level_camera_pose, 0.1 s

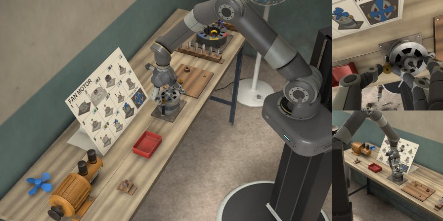R -20 1331 1514, 0 100 0, 70 0 72, 19, tips 0 -23 175, 30 96 176, 0 20 178, -30 102 174. Base. Camera 1442, 0 68 73, 100 1 0
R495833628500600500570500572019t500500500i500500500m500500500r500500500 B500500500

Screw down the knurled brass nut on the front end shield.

R495832629500600500595500532005t500509496m500484494r500506495
